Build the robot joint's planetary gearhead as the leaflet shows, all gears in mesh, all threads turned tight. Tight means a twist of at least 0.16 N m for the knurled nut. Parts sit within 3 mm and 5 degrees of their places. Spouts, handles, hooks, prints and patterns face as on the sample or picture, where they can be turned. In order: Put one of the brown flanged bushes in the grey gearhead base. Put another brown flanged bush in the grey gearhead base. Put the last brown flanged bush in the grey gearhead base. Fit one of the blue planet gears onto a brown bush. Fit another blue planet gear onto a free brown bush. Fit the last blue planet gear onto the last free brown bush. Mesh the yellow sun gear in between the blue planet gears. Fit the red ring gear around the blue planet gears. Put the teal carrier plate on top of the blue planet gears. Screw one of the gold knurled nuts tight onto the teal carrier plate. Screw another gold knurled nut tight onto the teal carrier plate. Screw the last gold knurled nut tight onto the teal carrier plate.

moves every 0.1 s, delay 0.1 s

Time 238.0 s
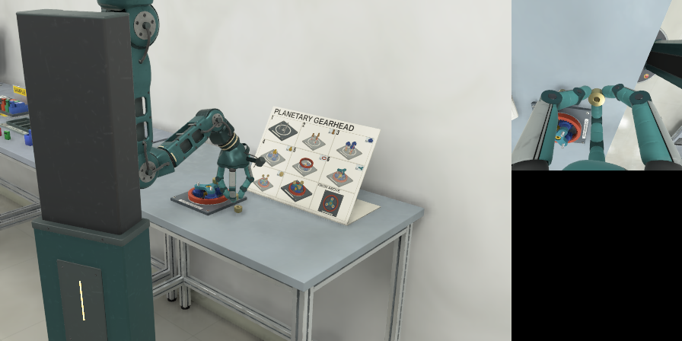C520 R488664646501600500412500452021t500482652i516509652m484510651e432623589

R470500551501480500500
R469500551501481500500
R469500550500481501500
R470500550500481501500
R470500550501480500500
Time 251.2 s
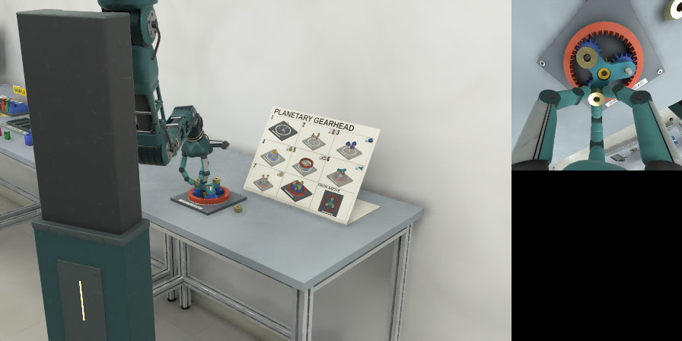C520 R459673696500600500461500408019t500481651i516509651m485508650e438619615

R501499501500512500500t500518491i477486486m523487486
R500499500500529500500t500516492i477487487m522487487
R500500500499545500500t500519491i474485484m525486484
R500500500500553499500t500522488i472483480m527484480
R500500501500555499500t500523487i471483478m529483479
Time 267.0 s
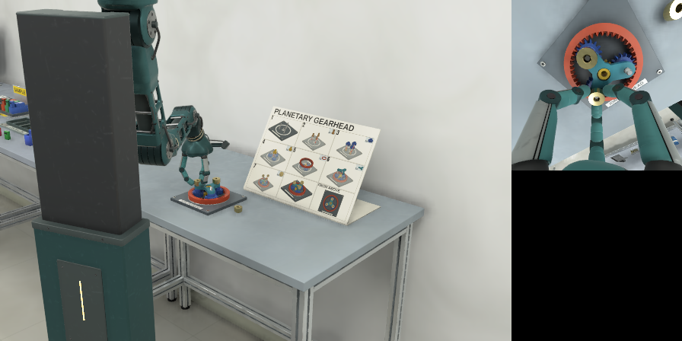C520 R459672696500600500457500410024t500480652i517510653m483510653e438619615

R499500500500545500500t500514493i479488488m519489488
R500500500500552500500t500519489i474485483m525486483
R500499501500554500500t500521489i475485483m525486483
R500499501500554500500t500522487i473484480m527484480
R500499501500554500500t500523487i471483479m529483479
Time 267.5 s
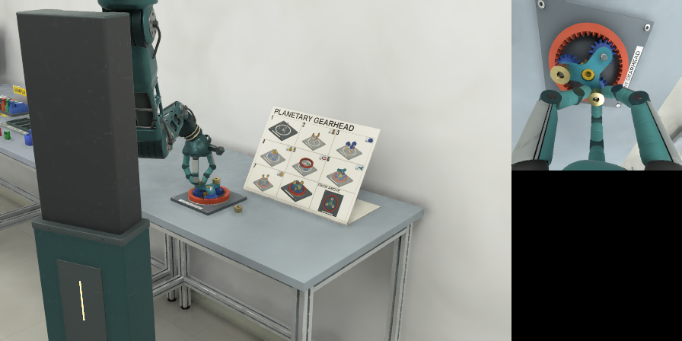C520 R459673696500600500407499463019t500481651i515509651m485509651e436616624

R500499500500554500500
R500499500500555500500
R500499500500555500500
R501499501500551499500t500524486m529483478
R503499500499534499500i474485481m529483478
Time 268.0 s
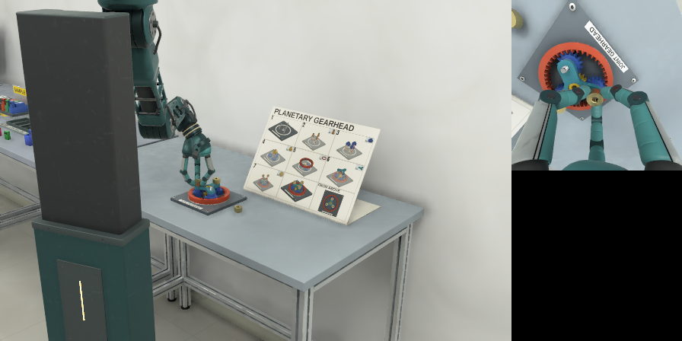C520 R458673696500600501415499553019t500480652i513507651m484509652e437607640

R502499500500515500500
hold
hold
Rt500519490i480488487m524485484
Rt500506497i493496496m509494496
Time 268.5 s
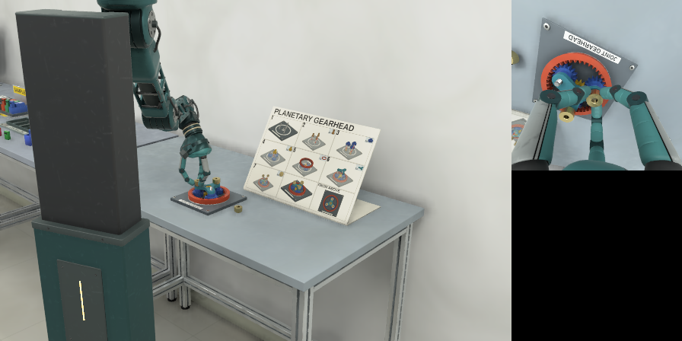C520 R458673696500600500434500575019t500481651i512507651m483510652e439603645

R503498501t500499500i501500500m501500500
Rt500498500i501501500m499500500
Rt500498500i501501500
R502499501500499501500t500498500i501500499m499501499
R501496501500492501500t500494500i505503499m495503499
R501491501500485500500t500488501i513507500m489506500
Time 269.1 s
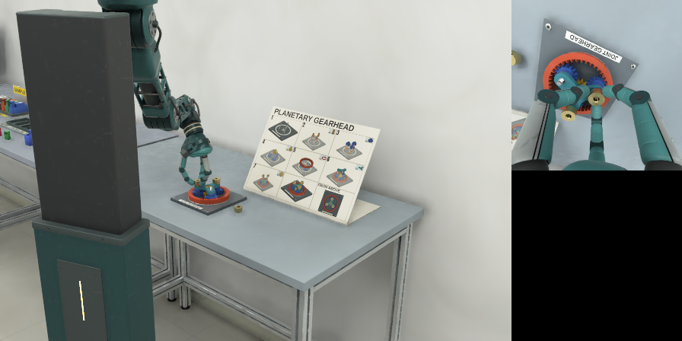C520 R459672696500600500434500575026t500478651i517510652m481511652e439603645

R500487500500481500500t500484501i520511500m486508501
R500485499500481500500t500481501i519511501m484509501
R504488495500487500500t500487500
R511491491m493504500
R522495483i502501500
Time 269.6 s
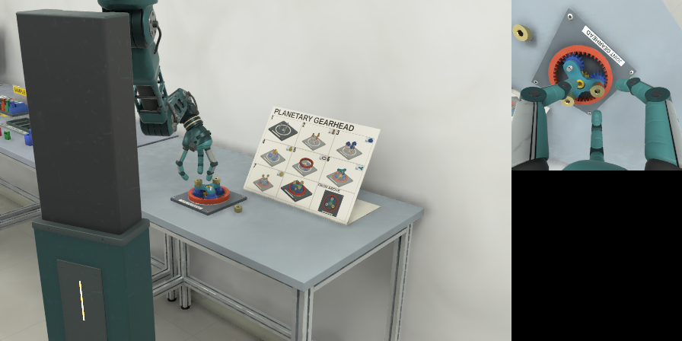C520 R460666695500600500416500555069t500456653i538522652m464521653e438607640

R533497476
R539500471500500500500
R541500470
R541500469
R540502469500499500500
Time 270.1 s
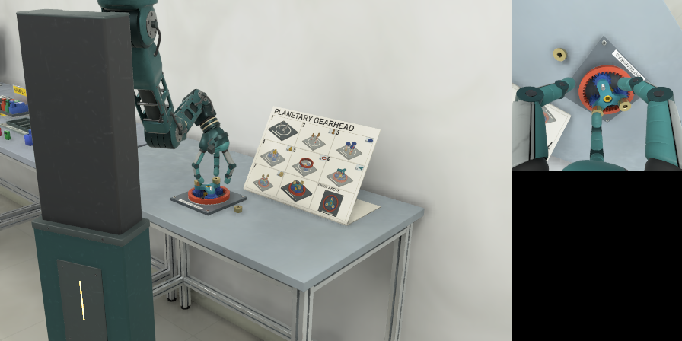C520 R476665683500600500416500554074t500454652i539523652m461522653e444613629

R536512473
R530523478
R518530487
R507529495
R500520500500500499500
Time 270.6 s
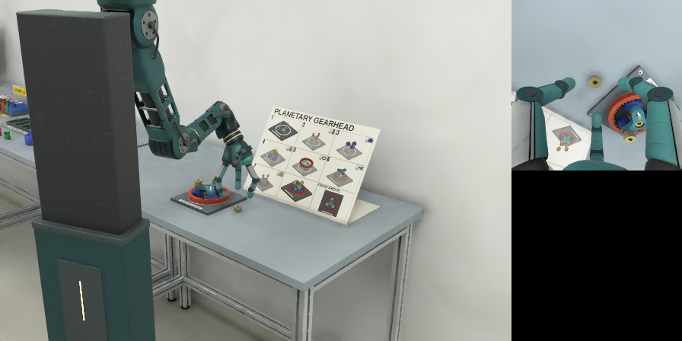C520 R492672670499600500415499553074t500454652i539523652m461523653e448616621

R499511501
hold
R500501500
hold
hold
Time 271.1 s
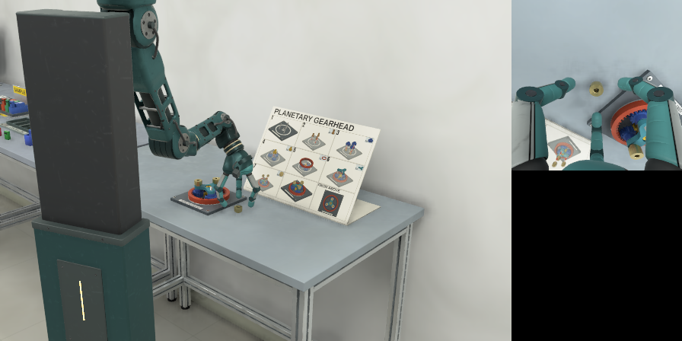C520 R492678670500600500415500553074t500454652i539523652m461523653e448616621

R500501500
hold
hold
hold
hold
R500507500t500503500i498499500m503498500
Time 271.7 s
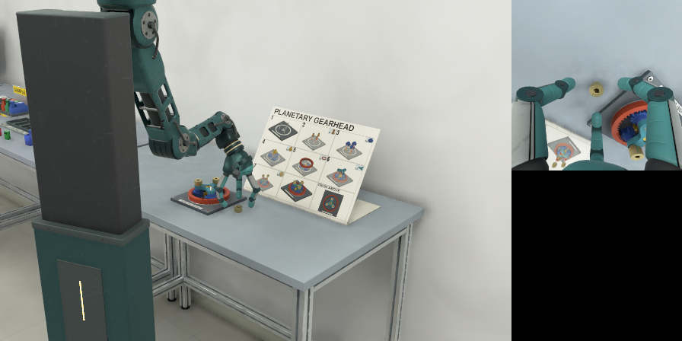C520 R492679670500600500415500553074t500454652i539523652m461523653e448616621

R500513500t500508500i493496500m507496500
R500515500t500512500i490494500m511494500
R500512500t500512500i490494500m511494500
R500507500t500512500i490494500m511494500
Rt500512500i490494500m511494500
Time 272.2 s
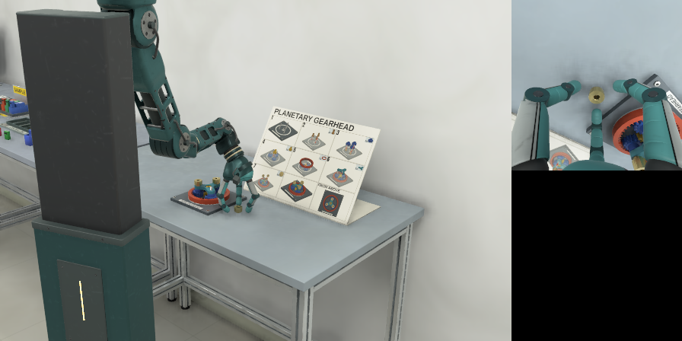C520 R492684670500600500415500553053t500465652i531518652m470517653e448615621

R500500501t500512500i490494500m511494500
Rt500507500i490494500m505497500
Rt500505500i495497500m505497499
R500500500t500501500m502499499
Rt500504498i496497497m507496497
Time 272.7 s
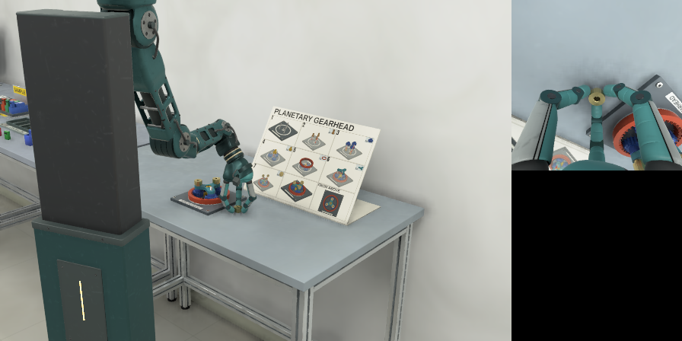C520 R492685670500600500415500553025t500479652i518511653m482511653e448615622

Rt500507497i491495495m510494495
Rt500508497i490494495m511494495
R500495500
R500486500t500507497
R499472500500498500500m510494495
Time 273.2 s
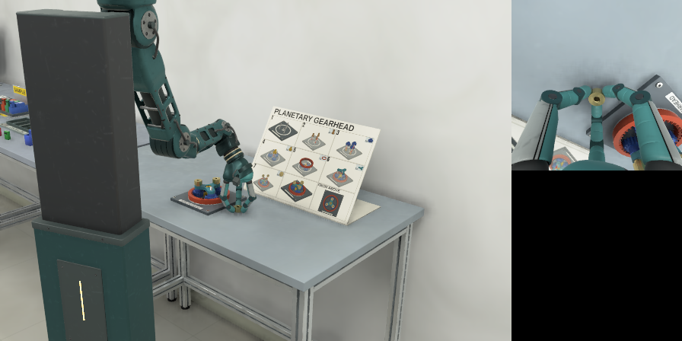C520 R492684670500600500415500553021t500481652i517510652m484509652e448615621

R498457501500496500500t500508496
R495454503500491500500i490494495m511494495
R493465505500485500500t500509496i489493494m512493494
R491481505499481500500i488493494m513492493
R491492506499480500500
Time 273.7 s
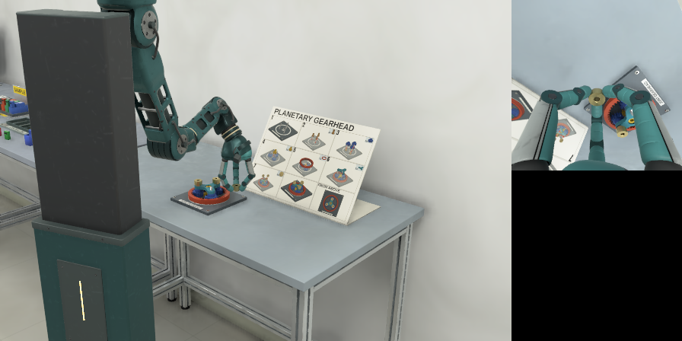C520 R491667671500600500411500545021t500481652i517510652m484509652e447616619

R490498507500480500500
R490500507500480500500t500510496
R490500506500480500500
R490501506500480500500
R490500506501480500500
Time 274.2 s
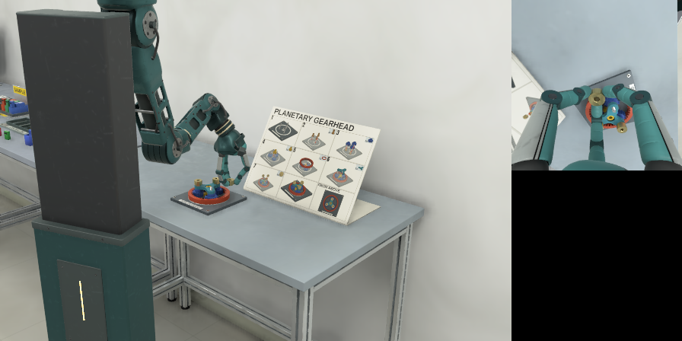C520 R486664675500600499400500508021t500482652i516509652m484509652e443618616

R491500507501480500500
R491500506500480500500
R490500506500480500500
R490500506500480501500
R490500506500480501500
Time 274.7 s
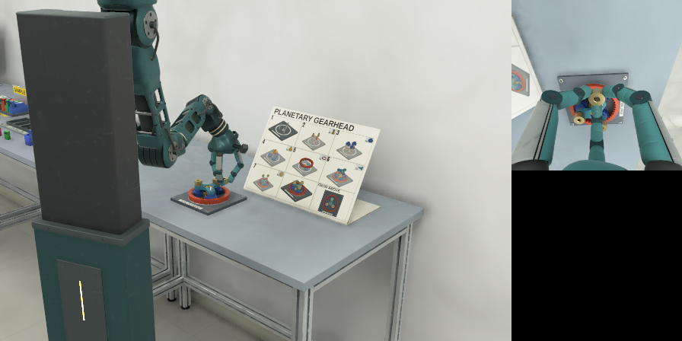C520 R481664678501600500403501475021t500482652i516509652m484509652e441619613

R491500506500480500500
R490500507501480500500
R490500507501480500500
R490500506500480500500
R491500506500480500500
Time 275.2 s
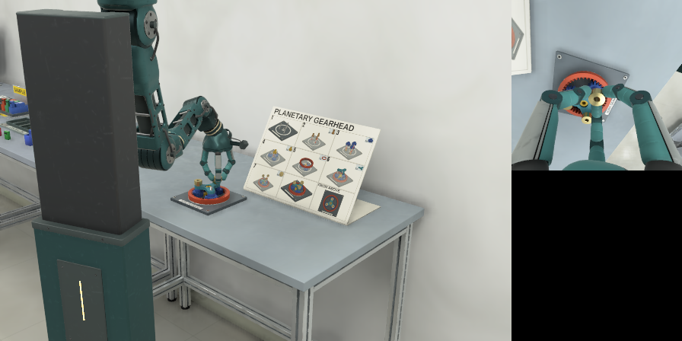C520 R476664682500600500420500440021t500482652i516509652m484509652e440620610

R491500506500480500500
R491502506500481500500
R492506505501483501500
R494509504500488501500
R498509502
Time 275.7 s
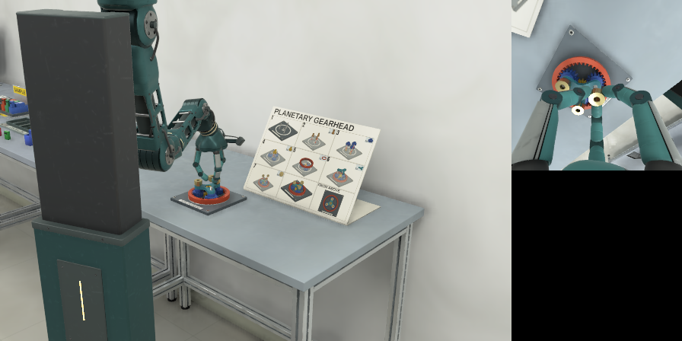C520 R471665685500600500446500416021t500482652i516509652m484509652e440621609

R500506501
R500503500t500510495i489493494
R500502499
hold
hold
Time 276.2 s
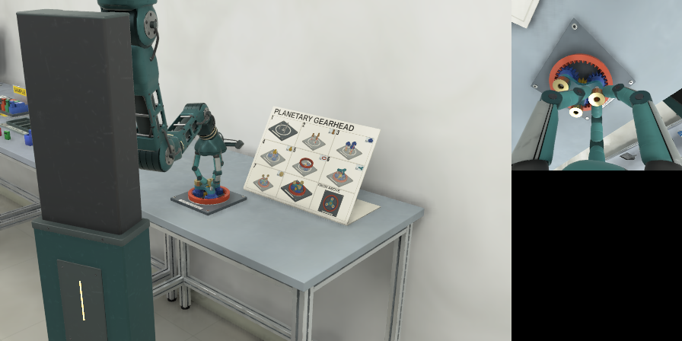C520 R470668686500600500449500414021t500482652i516510652m484509652e440621609

Ri489492495m513493494
Ri489492495
Ri489492495
Ri489492494m513493493
R500500500i489492494m513493493
R500501500i489492494m513493493
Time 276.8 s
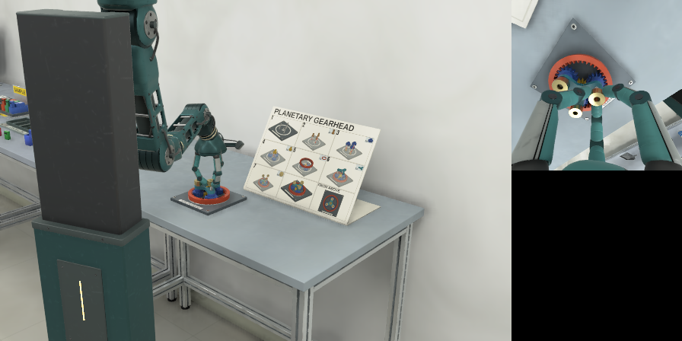C520 R470668685500600500449500414021t500482652i516510652m484509652e440621609

R500503500i489492494
R500505500i489492494m513493494
R500506500i489492494m513493494
R500506500i489492494m513493494
R500505500i489492494m514493493
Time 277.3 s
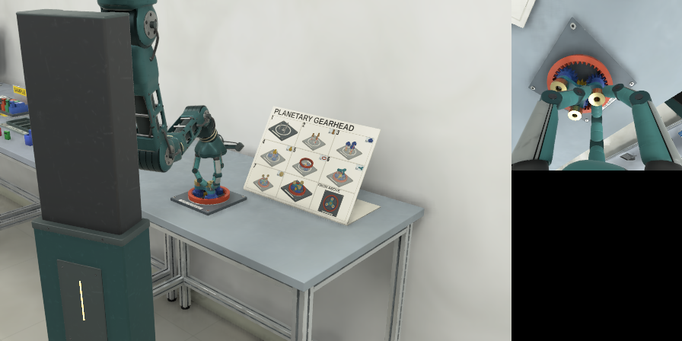C520 R470670685500600500449500414021t500482652i516510652m484509652e439621609

R500504500i489492494m514493493
R500502500500502499500i490492494m514493493
R500501499500507500500i489492494m514493493
R500502499500515500500i489492494m514494493
R500502500500524500500i490492494m513494493
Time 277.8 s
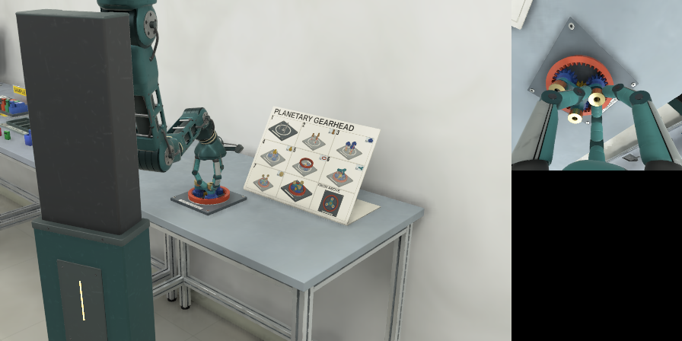C520 R470672686500600500446500416021t500482652i516509652m484509652e439621609

R500501500500529500500i490492494m514494493
R500501499500531500500i490492495m513494494
R500501500500525500500i490492495m513494494
Ri490492495m513494494
Ri490492495m513494494
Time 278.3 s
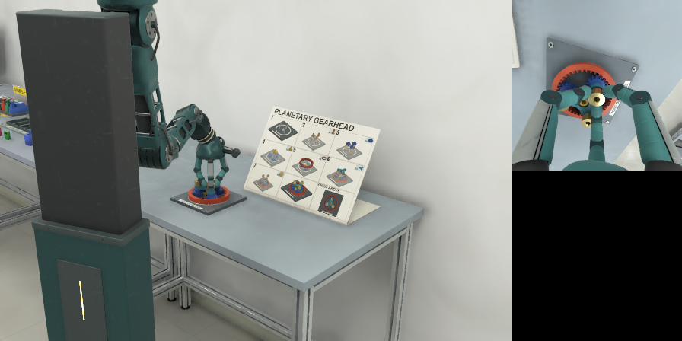C520 R470672686500600501414500448021t500482651i516509652m484509652e439620612

Ri490492494m513494493
Ri490492494m513494493
Rt500505498i495496497m507497497
Rt500501500i500500501m500500501
Rt500499500i501500500m499500500
Rt500498500i501501500m499501500
R501501499499499500500t500498500i502501500m498501500
R504500498500497500500t500497500i502501500m498501500
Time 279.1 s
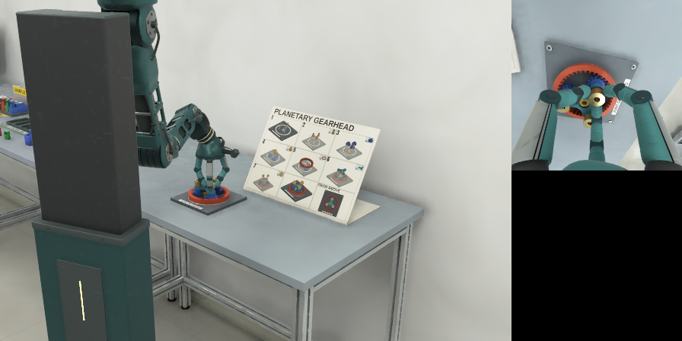C520 R470672685500600500413500451025t500479652i518510652m482510652e439620613

R507498497500496500500t500491500i507504500m491505500
R508497496500495500500t500491500i508505500m490506499
R511497499m491505499
R516498504500498500500t500497500m494503499
R519499507
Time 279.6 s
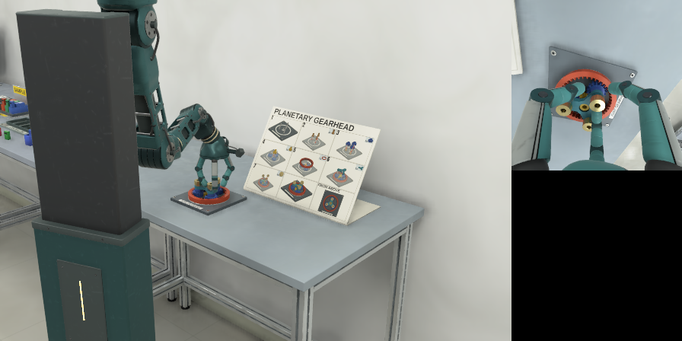C520 R474671684500600500416500445047t500470652i526515652m469518652e440620612

R519500504m502499499
R516500500m505497499
R512500495m506496499
R506500491m507496499
R500500488m505497500
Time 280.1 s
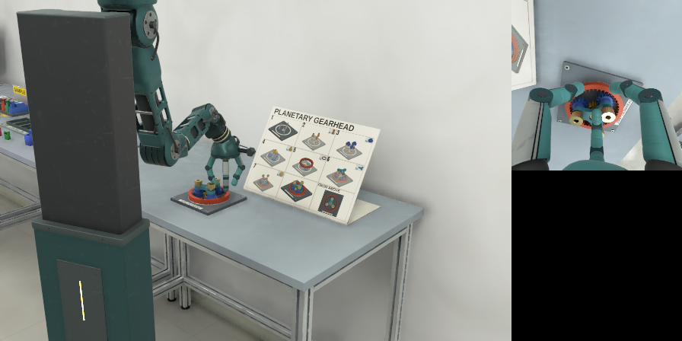C520 R482671685500600500417500445048t500469652i527516652m470517652e443619614

R493501487m504498500
R487502486
R483502487m497501502
R480503490m492504503
R480503495m489506505
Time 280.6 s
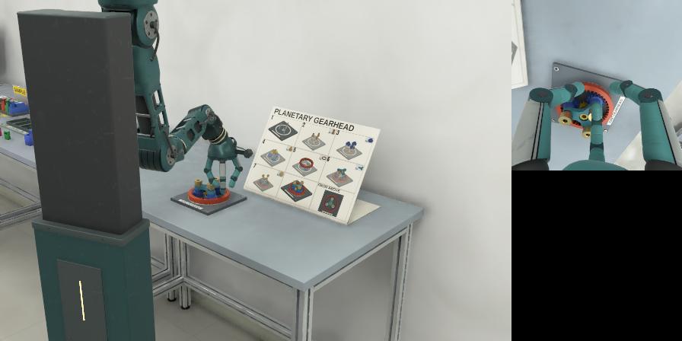C520 R479670679500600500416500445038t500469652i527516652m483510649e440620609

R482503501m486508505
R486503506m484509505
R492502510m487508504
R499500511m495503501
R504500511m503498499
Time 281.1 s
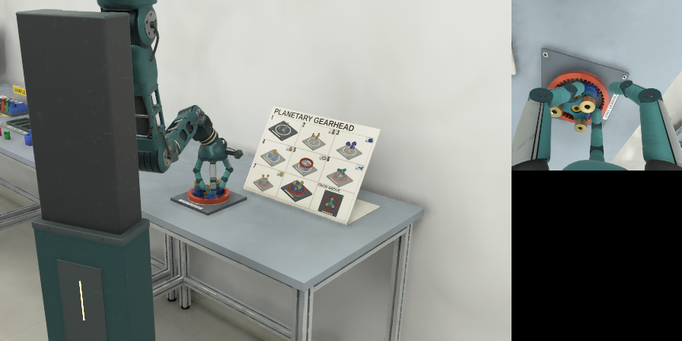C520 R472671681500600500417500445050t500469652i527516652m467519654e438621608

R509500510m505497498
R513499510
R516499508m505497499
R517500505m507496498
R516500499m509495498
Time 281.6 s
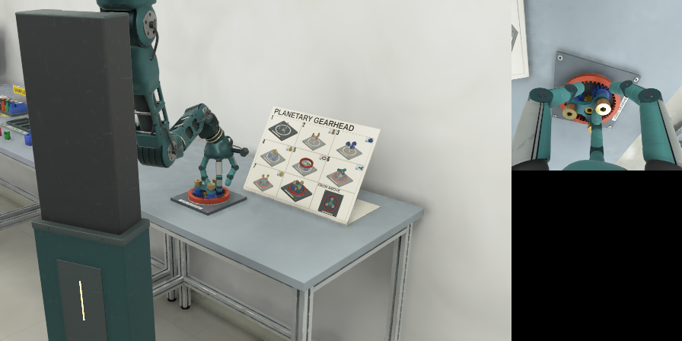C520 R477671685500600500417500445051t500469652i527516652m466519654e441619613

R513500494m510494497
R507500490m509495498
R501500488
R495501487
R489501487
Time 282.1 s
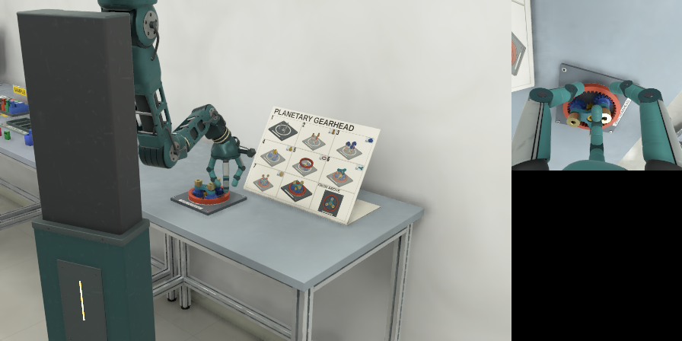C520 R482671683500600500416500445041t500469652i527516652m479512651e442619613

R485502488m496502501
R482502491m492505503
R481503495m489507504
R482503500m486508505
R486503505m483510506
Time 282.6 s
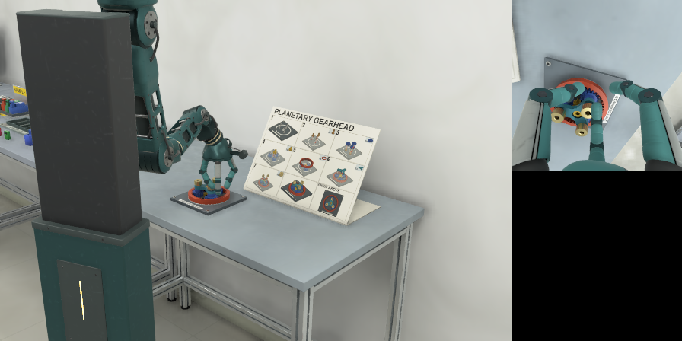C520 R475671678500600500416500445037t500469652i527516652m483510648e439621607

R492502510m484509505
R499500512m492505502
R505500511m502499499
R509500509m505497499
R513499509
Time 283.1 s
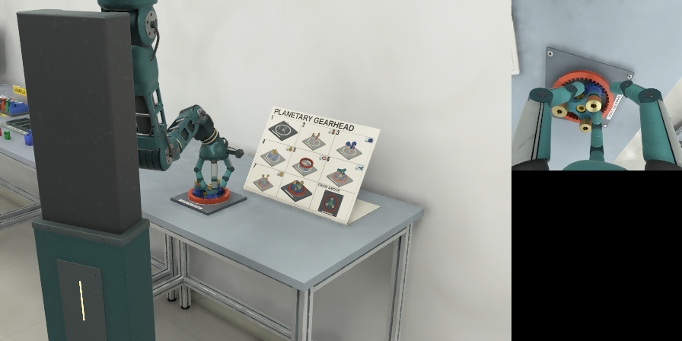C520 R474671683500600500417500445049t500469652i527516652m468518653e439620610

R515499507m505497499
R517500504m507496498
R516501500m509495497
R514500495m510494497
R508500490m509495497
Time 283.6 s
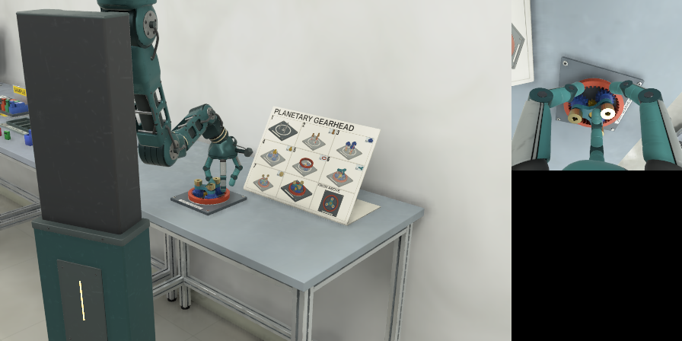C520 R481672686500600500417500445048t500469652i527516652m470517653e442619614

R501500487m506496498
R494500487m504498499
R489501487m500500501
R485502489m496502502
R482502491m492504503
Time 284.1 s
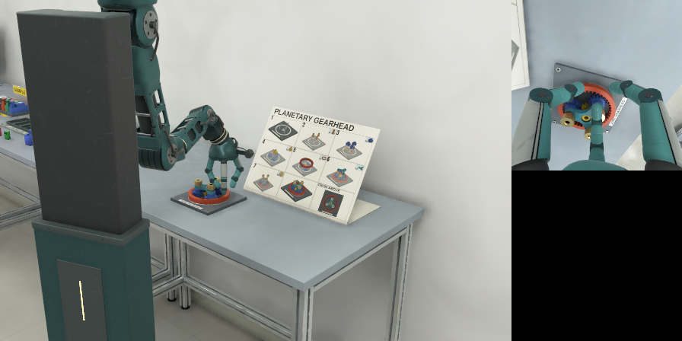C520 R480671680500600500416500445038t500469652i527516652m483510649e441620610

R481502495m489506504
R482502500m486508505
R487502506m484509505
R492502510m487508504
R497501509m495503501
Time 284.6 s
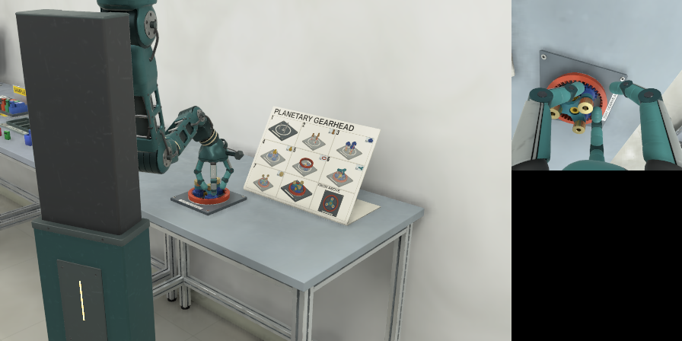C520 R473671680500600500417500445047t500469652i527516652m471517653e438621607

Rm502499499
R500499500m505497499
hold
hold
hold
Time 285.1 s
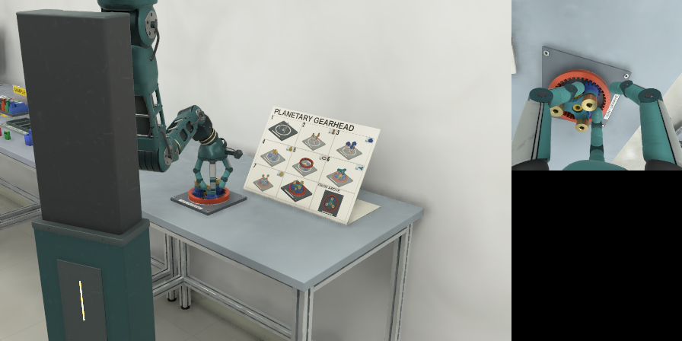C520 R472671681500600500417500445046t500469652i527516652m472516653e438621609

hold
R500500501
hold
R500500500
hold
hold
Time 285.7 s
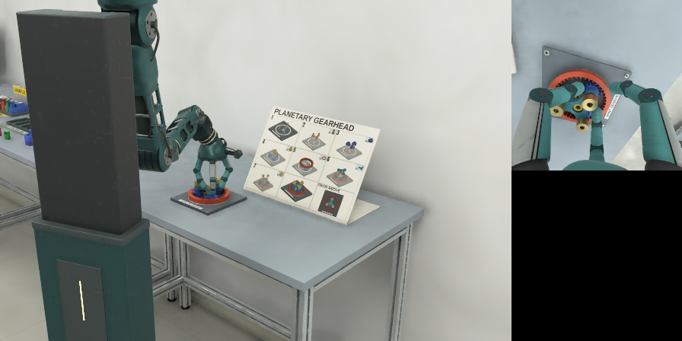C520 R472672681500600500417500445046t500469652i527516652m473516653e438621609

R504500505
R508500510
R512500511
R515500510
R518500506m505497498
